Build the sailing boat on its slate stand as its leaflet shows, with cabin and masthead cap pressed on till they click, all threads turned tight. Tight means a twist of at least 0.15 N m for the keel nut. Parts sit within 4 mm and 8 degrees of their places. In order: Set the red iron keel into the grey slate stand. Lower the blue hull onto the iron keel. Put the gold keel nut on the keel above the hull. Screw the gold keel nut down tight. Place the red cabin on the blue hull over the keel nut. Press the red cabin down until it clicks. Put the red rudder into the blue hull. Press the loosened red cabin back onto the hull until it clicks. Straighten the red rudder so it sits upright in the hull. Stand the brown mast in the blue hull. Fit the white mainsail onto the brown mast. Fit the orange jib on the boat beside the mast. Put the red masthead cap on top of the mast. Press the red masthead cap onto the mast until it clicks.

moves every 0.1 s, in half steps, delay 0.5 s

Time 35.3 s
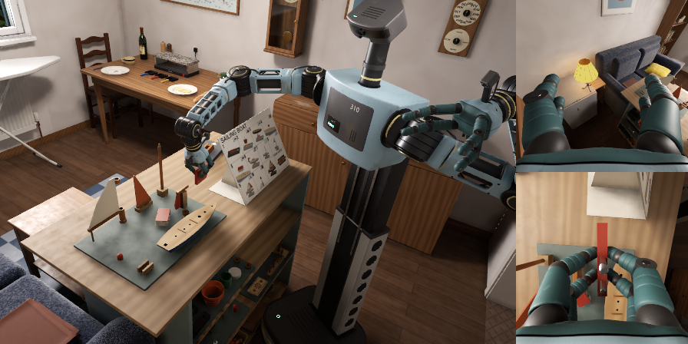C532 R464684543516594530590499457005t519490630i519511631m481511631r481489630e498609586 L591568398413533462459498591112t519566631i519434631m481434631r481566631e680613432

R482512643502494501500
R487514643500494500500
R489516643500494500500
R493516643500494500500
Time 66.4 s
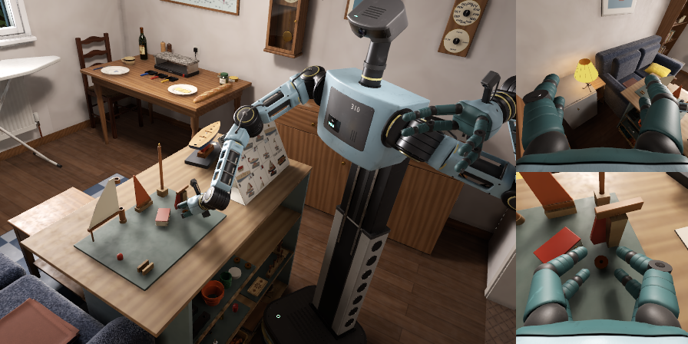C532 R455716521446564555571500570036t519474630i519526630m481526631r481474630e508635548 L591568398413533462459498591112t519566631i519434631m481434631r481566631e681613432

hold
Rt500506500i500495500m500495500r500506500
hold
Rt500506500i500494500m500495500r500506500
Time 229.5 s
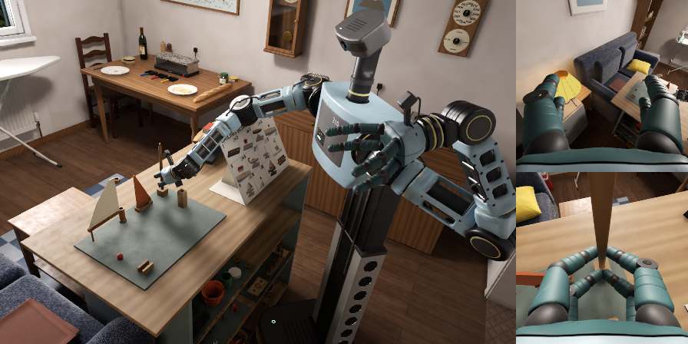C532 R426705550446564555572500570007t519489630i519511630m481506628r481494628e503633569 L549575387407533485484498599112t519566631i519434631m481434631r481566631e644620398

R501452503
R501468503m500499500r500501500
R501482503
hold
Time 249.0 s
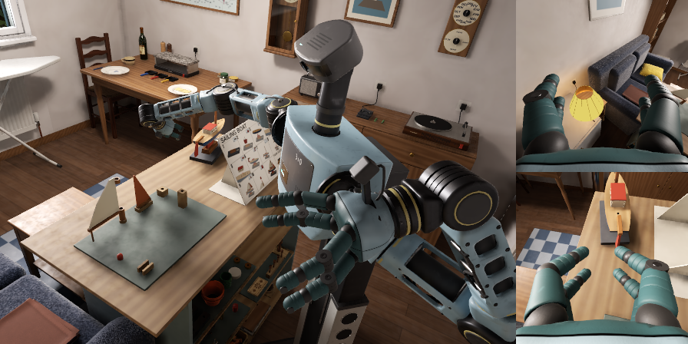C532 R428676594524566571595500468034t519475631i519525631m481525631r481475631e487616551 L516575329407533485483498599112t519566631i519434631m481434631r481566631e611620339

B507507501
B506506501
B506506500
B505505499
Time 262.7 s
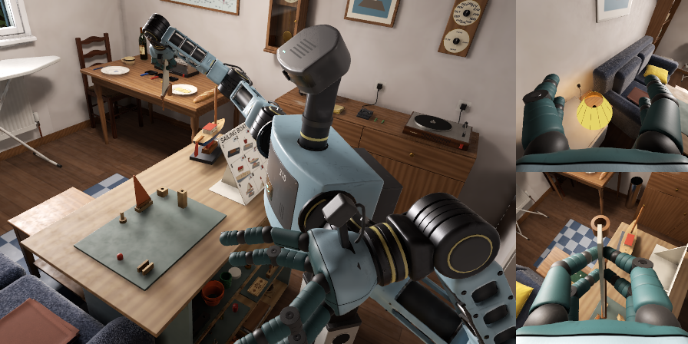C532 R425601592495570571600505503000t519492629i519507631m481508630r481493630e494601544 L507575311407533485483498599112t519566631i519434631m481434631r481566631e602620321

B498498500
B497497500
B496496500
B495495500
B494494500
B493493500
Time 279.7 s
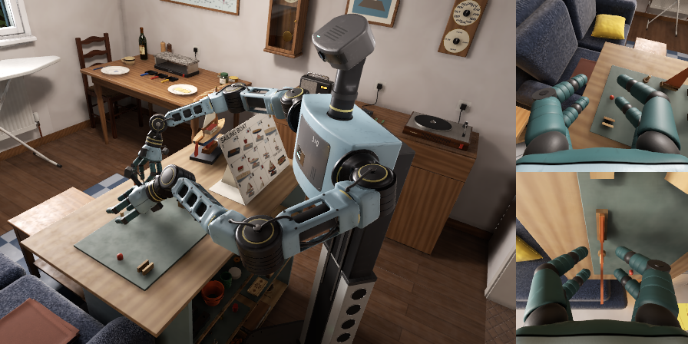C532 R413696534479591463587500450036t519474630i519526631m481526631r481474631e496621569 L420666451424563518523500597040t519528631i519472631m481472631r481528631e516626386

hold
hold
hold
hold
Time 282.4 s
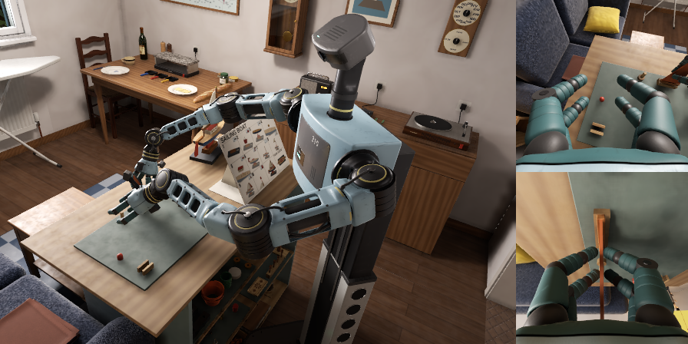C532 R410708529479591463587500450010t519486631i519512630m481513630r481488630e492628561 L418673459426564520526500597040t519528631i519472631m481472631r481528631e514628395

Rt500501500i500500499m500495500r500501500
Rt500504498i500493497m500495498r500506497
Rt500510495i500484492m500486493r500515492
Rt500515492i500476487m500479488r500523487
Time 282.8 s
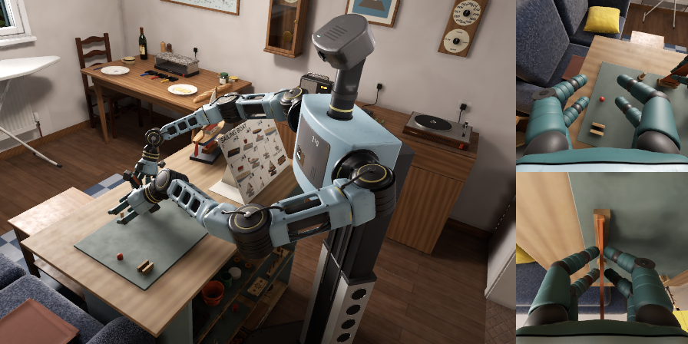C532 R410708529479591463587500450002t519490631i519509631m481510631r481491631e492628561 L418673459426564520526500597040t519528631i519472631m481472631r481528631e514628395

Rt500515492i500476486m500478487r500524486
R504490500
R504482500r500523487
R503476499t500514493
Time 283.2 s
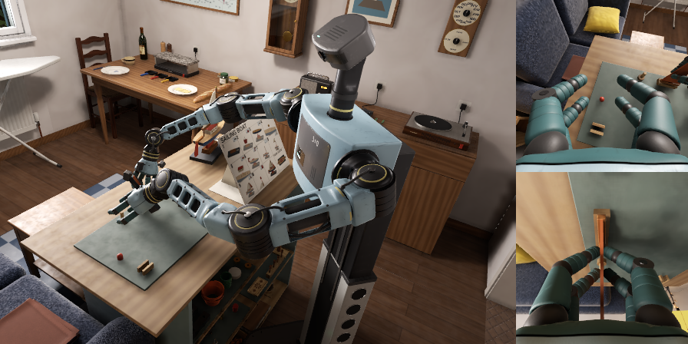C532 R410708529479591463587500450000t519492631i519508631m481508631r481493631e492628561 L418673459426564520526500597040t519528631i519472631m481472631r481528631e514628395

R503474499
R503466499
R504460500
R505456498
R505460498
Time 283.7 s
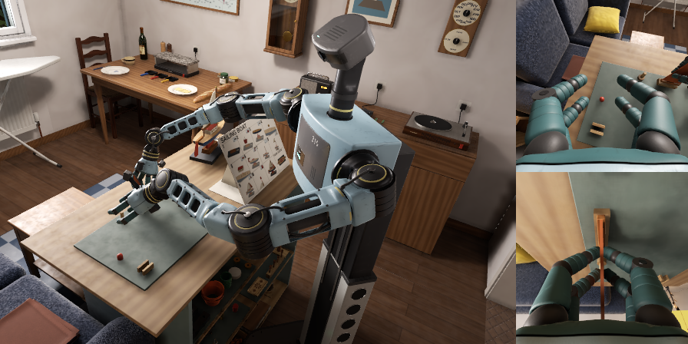C532 R410707529479591463587500450000t519493630i519507631m481508630r481493631e492627562 L418673459426564520526500597040t519528631i519472631m481472631r481528631e514628395

R503472497
R503484499
hold
hold
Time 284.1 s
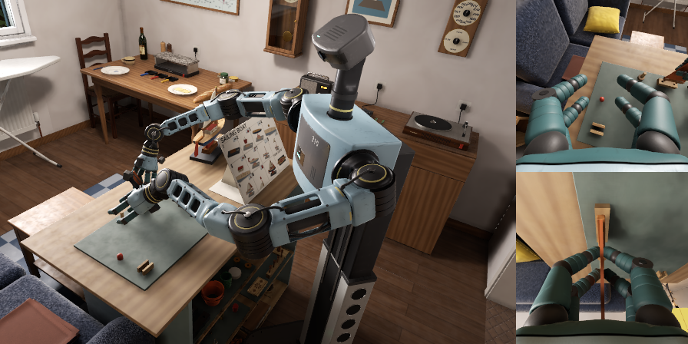C532 R410702529479591463587500450000t519493630i519507631m481508630r481493631e493624564 L418673459426564520526500597040t519528631i519472631m481472631r481528631e514628395

hold
R505474493
R506448483500498500500
R510414467
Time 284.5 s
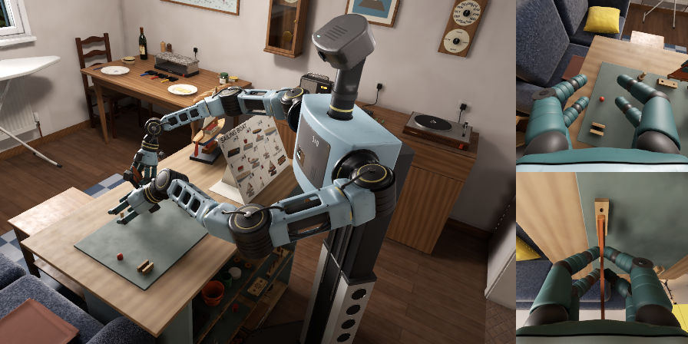C532 R410698529479591463587500450000t519493630i519507631m481508630r481493631e493623565 L418673459426564520526500597040t519528631i519472631m481472631r481528631e514628395

R514392452500496500500
R517378438500494500500
R518372430501494498500
R520370424499494497500
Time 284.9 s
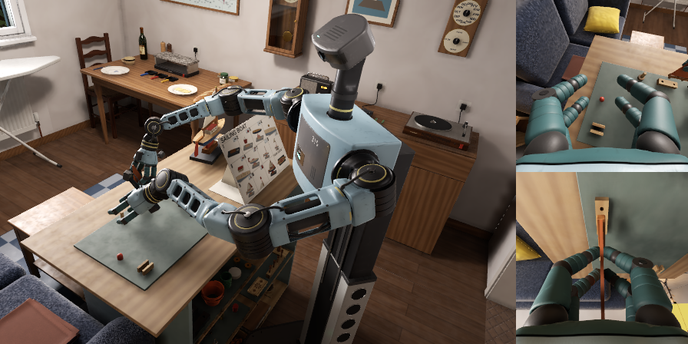C532 R410695529479591463587500450000t519493630i519507631m481508630r481493631e493622566 L417673459426564520526500597040t519528631i519472631m481472631r481528631e514628395

R519370422499494497500
R520372418499492497500
R520374418501492498500
R521376416501492498500
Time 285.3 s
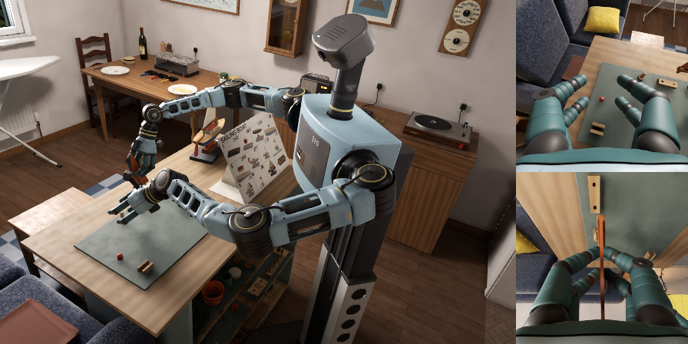C532 R412677520480591463588501453000t519493630i519507631m481508630r481493631e494615569 L418673459426564520526500597040t519528631i519472631m481472631r481528631e514628395

R522376414500492500500
R522378412500492500500e470450450
R523378410501492498500e469448441
R523380410501494498500
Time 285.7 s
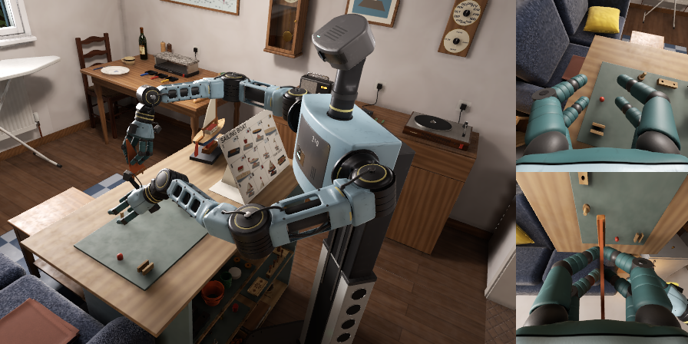C532 R415656507482591462590499456000t519493630i519507631m481508630r481493631e491609566 L418673459426564520526500597040t519528631i519472631m481472631r481528631e514628395

R524380409499494497500
R525384407498492499500
R525388407500492500500
R524400409500492500500
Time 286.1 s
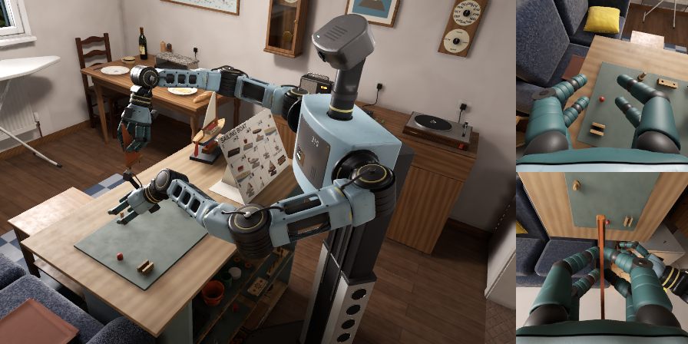C532 R418636493484591462591499460000t519493630i519507631m481508630r481493631e487602559 L418673459426564520526500597040t519528631i519472631m481472631r481528631e514628395

R524418415500494500500
R519452432500494500500
R513482454
R509500476
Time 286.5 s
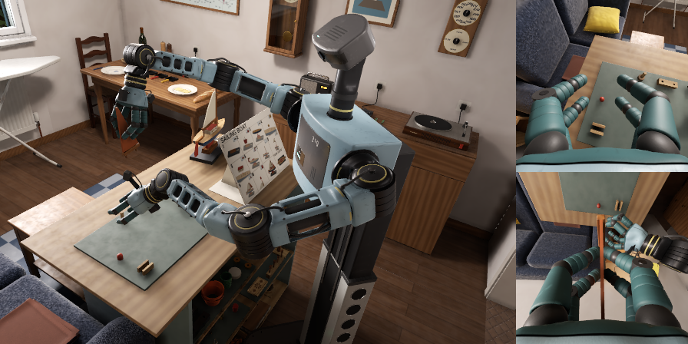C532 R421617479486591461593498463000t519493630i519507631m481508630r481493631e483593547 L418673459426564520526500597040t519528631i519472631m481472631r481528631e514628395

hold
hold
hold
hold
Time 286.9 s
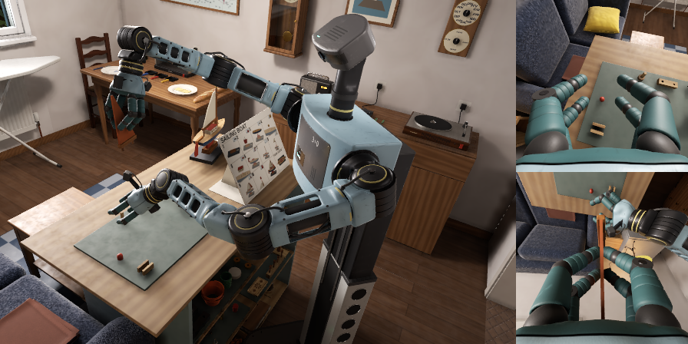C532 R424607467488591461594498467000t519493630i519507631m481508630r481493631e481588537 L418673459426564520526500597040t519528631i519472631m481472631r481528631e514628395

hold
hold
hold
R505500498
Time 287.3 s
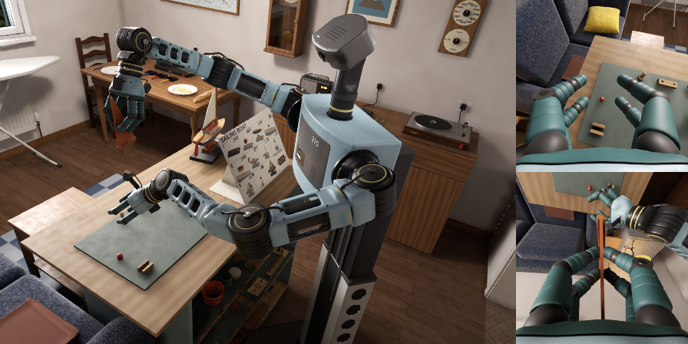C532 R424608466488591461594498467000t519493630i519507631m481508630r481493631e481588536 L418673459426564520526500597040t519528631i519472631m481472631r481528631e514628395

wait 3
R504500500
R503506499e500506494 L504504500e499506502
R503518499e500516494 L504516500e499518502
R503532499e501532492 L504532500e499534502
R504548500e498548493 L503548499e499550502
R504562500t500513494m500478487e497560497 L503562499e500560504
R505568498e498564499 L503568499e500564504
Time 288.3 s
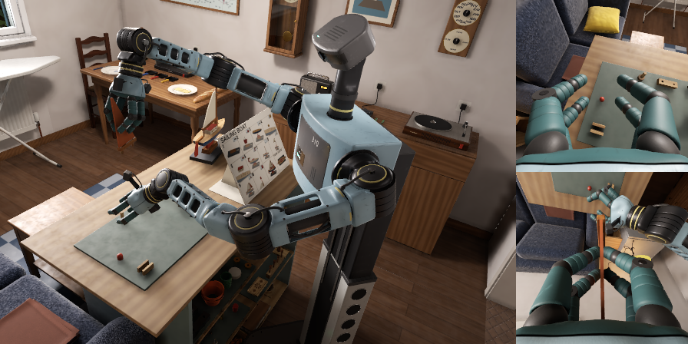C532 R424608465488591461594498467000t519493630i519507631m481508630r481493631e481588536 L418673459426564520526500597040t519528631i519472631m481472631r481528631e514628395

R504566500e497564497 L503566499e500562504
R504564500e498564495 L503564499e500562504
R504558500e498562493 L503558497e499560502
R504560500e498560493 L505558498e499562502
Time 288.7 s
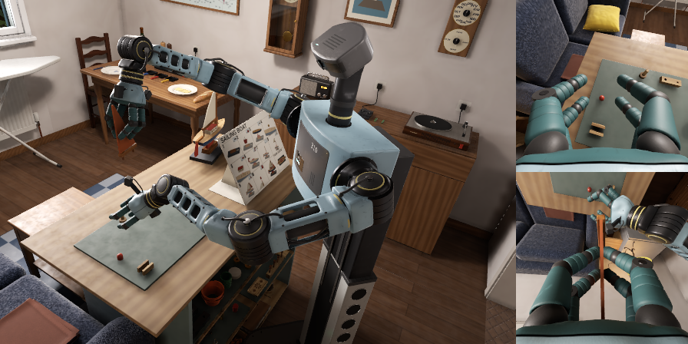C532 R424616465488591461594498467000t519493630i519507631m481508630r481493631e481595537 L418681459426564520526500597040t519528631i519472631m481472631r481528631e514635395

R503560497e498560493 L505558498e499562502
R503560497e498560493 L503558499e500560504
R504554500e498558493 L503554499e499556504
R504554500e498558493 L503554499e499558504
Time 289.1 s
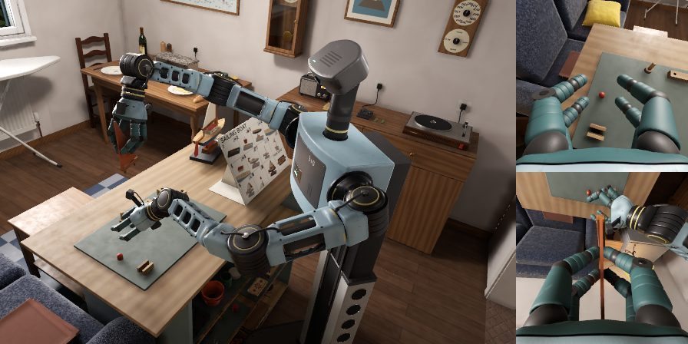C532 R424627465488591461594498467000t519493630i519507631m481507630r481493631e481605537 L418692459426564520526500597040t519528631i519472631m481472631r481528631e514645396

R504554500e498558493 L503554499e499558502
R504550500e499556491 L503550499e499558502
R503540499e500548489 L503540499e498548499
R503524499e498532489
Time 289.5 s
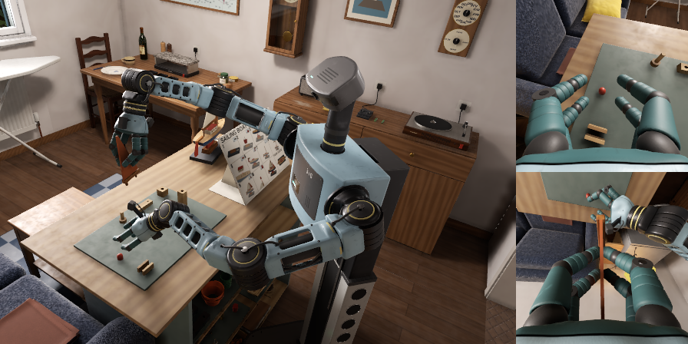C532 R424635465488591461594498467000t519493630i519507631m481507630r481493631e481613537 L418700459426564520526500597040t519528631i519472631m481472631r481528631e514653396

L504510500
hold
hold
R504500500
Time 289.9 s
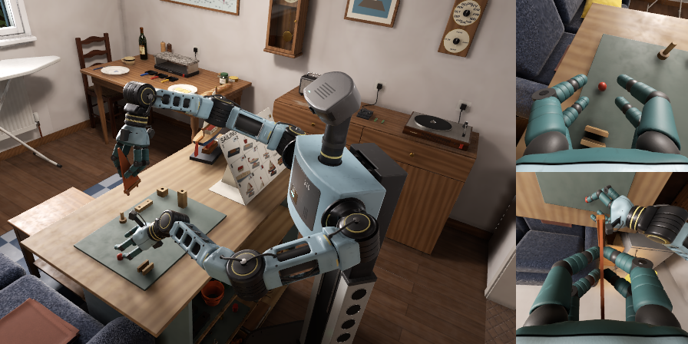C532 R424645466488591461594498467000t519493630i519507631m481507630r481493631e481624537 L418710459426564520526500597040t519528631i519472631m481472631r481528631e514664396

hold
hold
L493508502
L483518504t500496500i500504500m500504500r500495500
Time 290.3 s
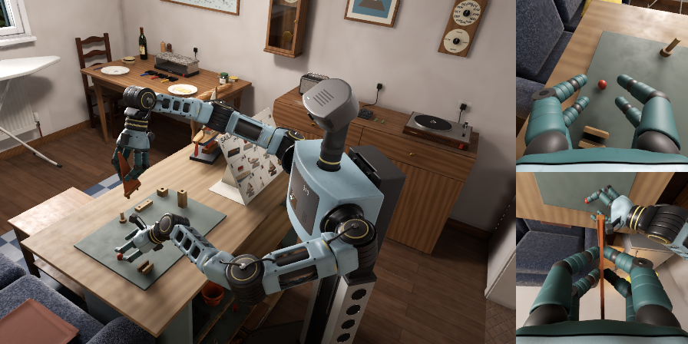C532 R424646465488591461594498467000t519493630i519507631m481507630r481493631e481626536 L418711459426564520526500597040t519528631i519472631m481472631r481528631e513666395

L471526508t500496499i500505499m500505499r500494499
L466530511t500496500i500504500m500504500r500496500
L466528511t500496499i500505499m500505499r500495499
L471526508501500503500t500501500i500499500m500499500r500499500
L474524507t500500501i500500501m500500501r500501500
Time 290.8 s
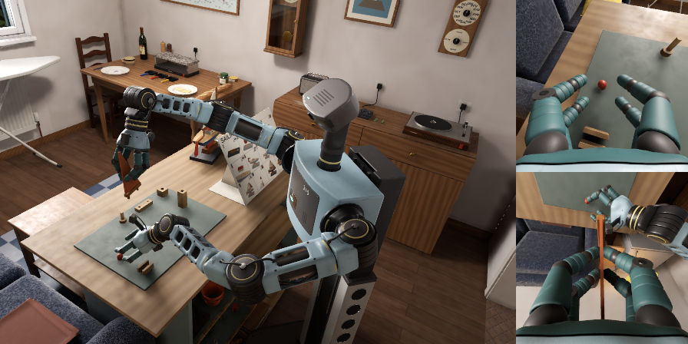C532 R424646465488591461594498467000t519493630i519507631m481507630r481493631e481626536 L416712460426565520526500597038t519527631i519473631m481473631r481527631e513666397

L479520505t500501501i500499501m500499501
L488514504
L496506500500500500500
hold
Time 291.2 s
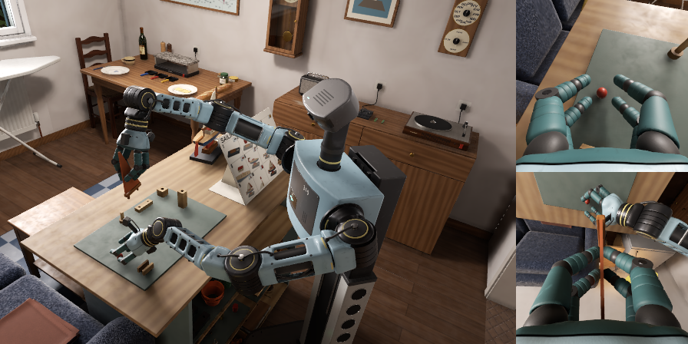C532 R424646466488591461594498467000t519493630i519507631m481507630r481493631e481626536 L410718461426565520526500596029t519523630i519478630m481478630r481522631e512667406

Lt500494500i500505500m500505500r500495500
Lr500491500
Lt500494500i500505500m500505500r500496500
Lt500495500i500505500m500505500r500496500
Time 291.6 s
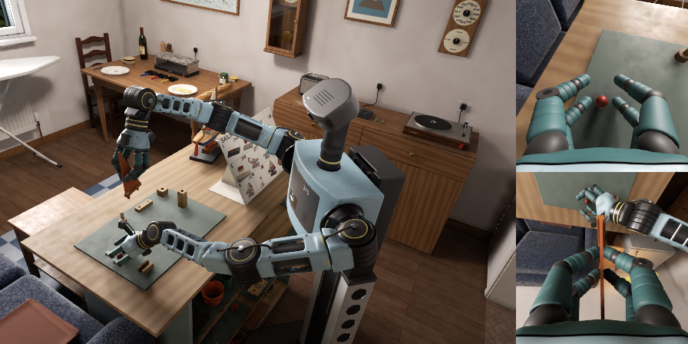C532 R424646466488591461594498467000t519493630i519507631m481507630r481493631e481626536 L407721462426564520526500596031t519524631i519476631m481476631r481523631e512668412

Lt500498500i500503500m500503500r500499500
Lt500496498i500506498m500506498r500494498
Lt500492497i500511496m500512496r500488496
Lt500489496i500516494m500516494r500483494
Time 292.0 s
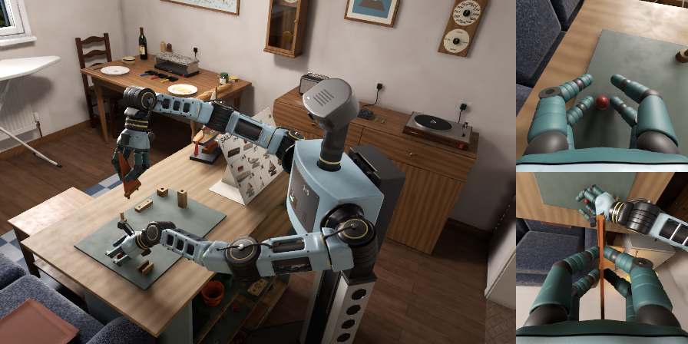C532 R424646465488591461594498467000t519493630i519507631m481507630r481493631e481626536 L407721462426564520526500596021t519518631i519481631m481481631r481518631e512668412

Lt500492497m500515494
Lt500506503i500494503m500501501r500500501
Lt500507503
L505490498i500492503
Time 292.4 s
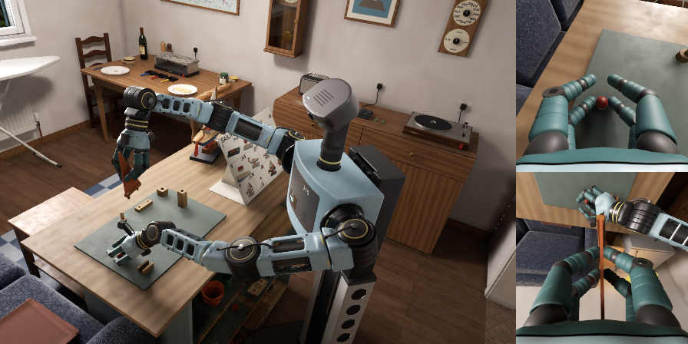C532 R424646466488591461594498467000t519493630i519507631m481507630r481493631e481626536 L407721462426564520526500596009t519512630i519488630m481485631r481515630e512668412

L505484498m500502500
L505478498m500503499r500498500
L504474500r500497500
L504464500
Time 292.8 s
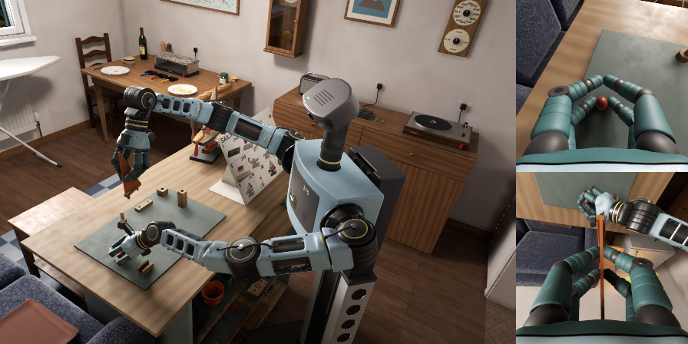C532 R424646466488591461594498467000t519493630i519507631m481507630r481493631e481626536 L407721462426564520526500596006t519512631i519490630m481484631r481516631e512668412

L504456500m500503499
L504452500r500496499
L505458498m500504499r500496498
Ri500477487m500477486 L505470498
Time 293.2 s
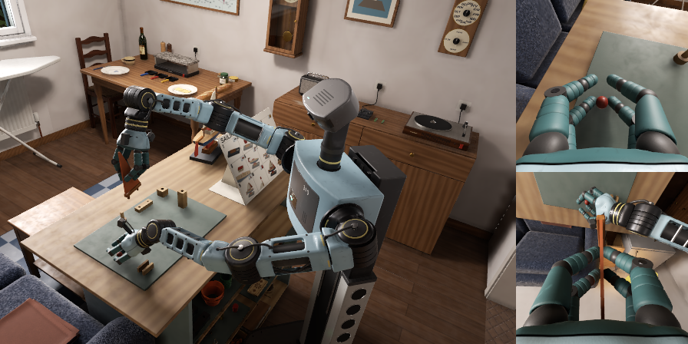C532 R424646465488591461594498467000t519493630i519507631m481507630r481493631e481626536 L407718462426564520526500596012t519514631i519486631m481485632r481516632e512667411

Lm500504498r500496498
Lr500495498
Lm500505498
hold
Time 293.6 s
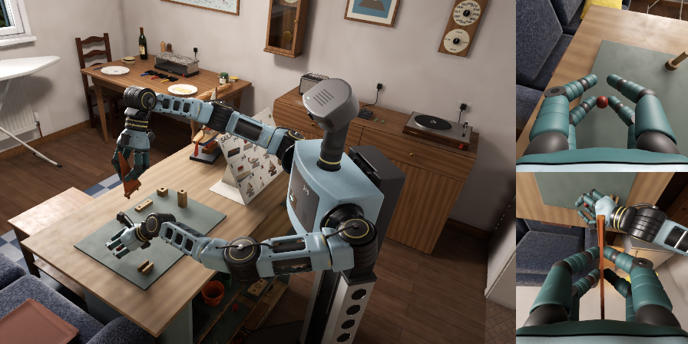C532 R424646466488591461594498467000t519493630i519507631m481507630r481493631e481626536 L407711462426564520526500596012t519514631i519486631m481485632r481515632e511664408

hold
L507486481r500495498
L510472461
L517452432m500506498r500494498
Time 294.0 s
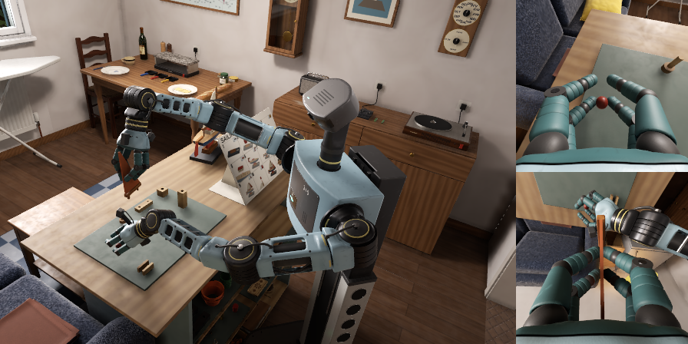C532 R424646466488591461594498467000t519493630i519507631m481507630r481493631e481626536 L407709462426564520526500596012t519514631i519486631m481485631r481515631e511663408

L523438410
L527428395
L529424389
L528422387503500499500m500507498
L528422387
L528420387r500493498
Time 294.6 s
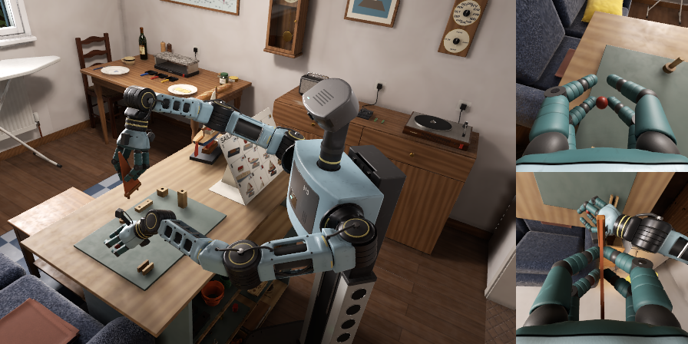C532 R424646466488591461594498467000t519493630i519507631m481507630r481493631e481626536 L409705456426564520526500597012t519514631i519486631m481485631r481515631e512661397

L528420387
L528420387m500507498
L528420387501502498500
L528420387
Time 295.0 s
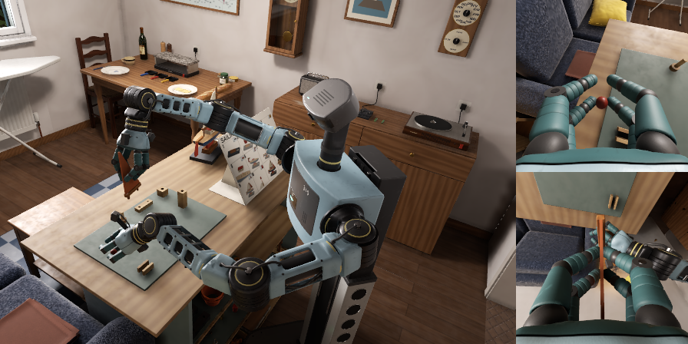C532 R424646465488591461594498467000t519493630i519507631m481507630r481493631e481626536 L413693438426564520526499597012t519514631i519486631m481485631r481515631e517656380

L528420387m500508498
L526422390r500492498
L524426396
L522440414m500508497
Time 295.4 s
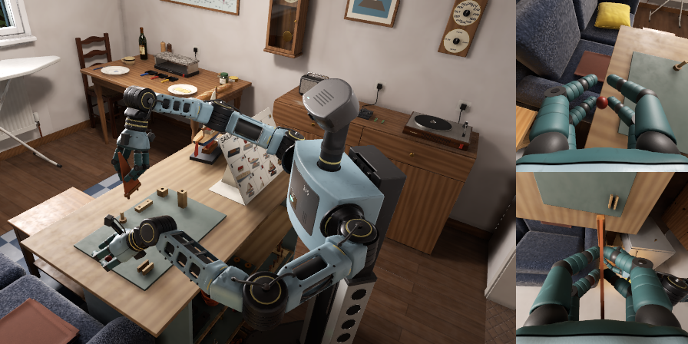C532 R424646465488591461594498467000t519493630i519507631m481507630r481493631e481626536 L417680420426564521526499597012t519514631i519486631m481485631r481515631e524651367

L518454436r500492497
L510472463
Lr500491497
L502494494
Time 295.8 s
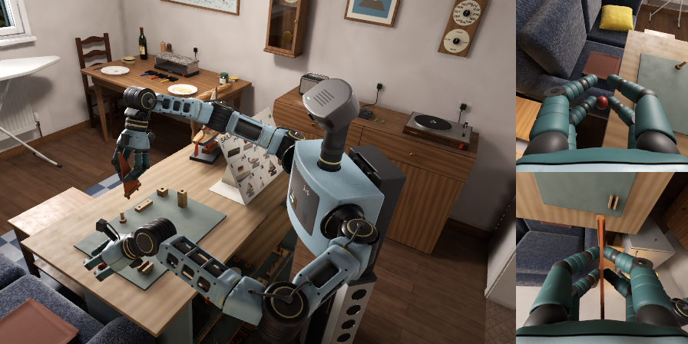C532 R424646465488591461594498467000t519493630i519507631m481507630r481493631e481626536 L421669404427564522527498596012t519514631i519486631m481485632r481515631e530648361

hold
L504498501m500508496r500491496
hold
R504496501 L504496501
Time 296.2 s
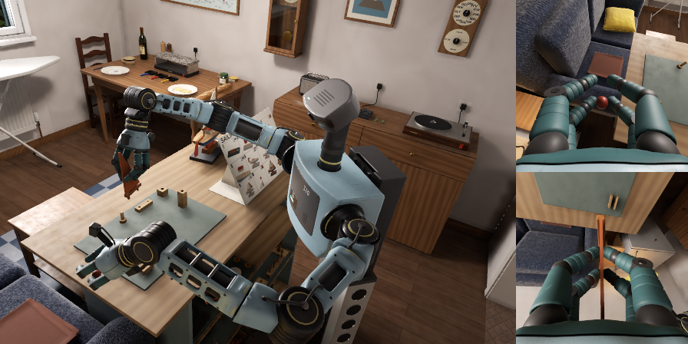C532 R424646465488591461594498467000t519493630i519507631m481507630r481493631e481626536 L423660391427564522527498596012t519514631i519486631m481486632r481515632e535645357

R504486501e498488493 L504486501e494488504
R504472501e498472493 L502472501m500509497r500491497e494474504
R504456501e498458493 L502456501e494458504
R504442501e499448491 L504444501e494450504
R504438501e499444491 L504440501e494446504
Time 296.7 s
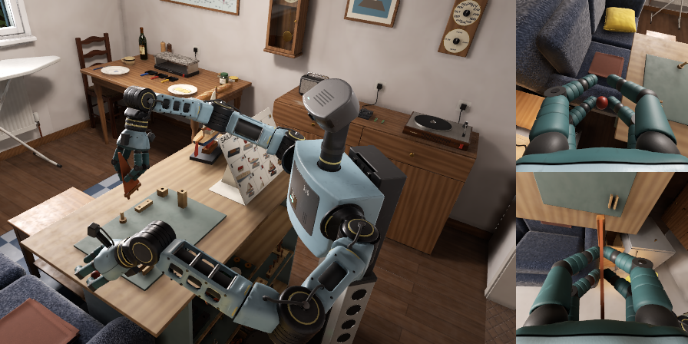C532 R424646465488591461594498467000t519493630i519507631m481507630r481493631e481626536 L424660391427565522527498596012t519514631i519486631m481485631r481514631e535645357

R504438501e499444491 L504438501m500510497e494444504
R502446501e498446493 L504444501e494446504
R502444501e498446493 L502442501e494446504
R502444501e498444493 L502444501r500490496e494446504
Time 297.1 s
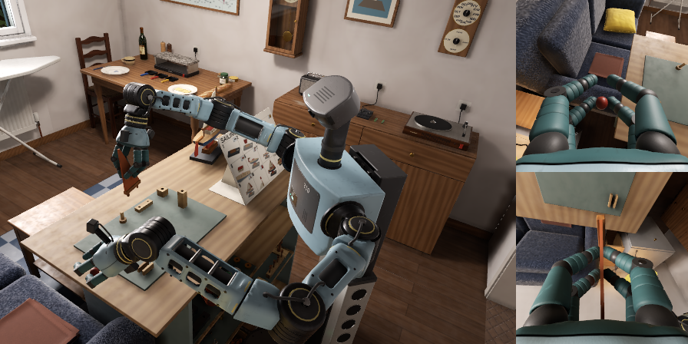C532 R424642465488591461594498467000t519493630i519507631m481507630r481493631e481620536 L423655390427565522527498596012t519514631i519486631m481485631r481514631e535639357

R504442501e498444493 L502442501e494444504
R504446501e500448496 L504448501m500510497e497448503
R504448501e500450496 L504448501e497448503
R504450501e498450495 L504450501e497450503
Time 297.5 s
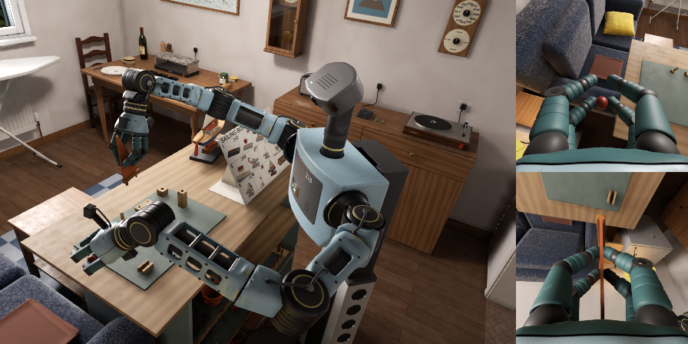C532 R424632465488591461594498467000t519493630i519507631m481507630r481493631e481611536 L424646391427565522527498596012t519514631i519486631m481485631r481515631e535630357

R504446501e498448495 L504446501e494448504
R503444503e498444495 L504442501m500511496e494444504
R503444503e500444496 L503442503e494444504
R503450503e500448496 L503448503r500490497e494448504
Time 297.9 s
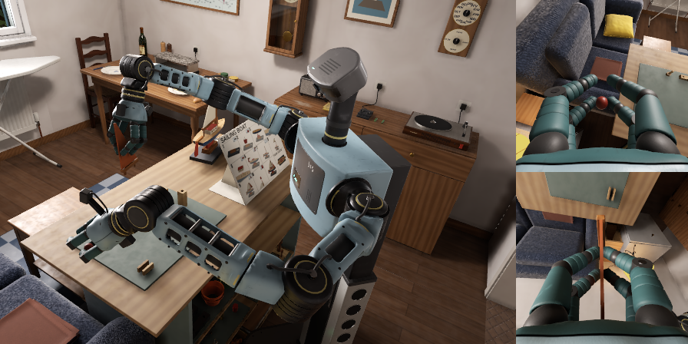C532 R424623465488591461594498467000t519493630i519507631m481507630r481493631e481602536 L423637390427565522527498596012t519514631i519486631m481485631r481514631e535622357

R504462501e498458499 L504462501e497456503
hold
Lr500489496
L502498501
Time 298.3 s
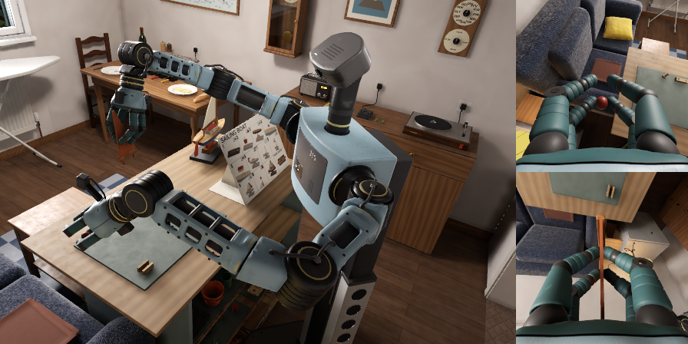C532 R424614465488591461594498467000t519493630i519507631m481507630r481493631e481593536 L423628390427565522527498596012t519514631i519486631m481485631r481514631e535613357

hold
Lm500511495
hold
Lm500511495
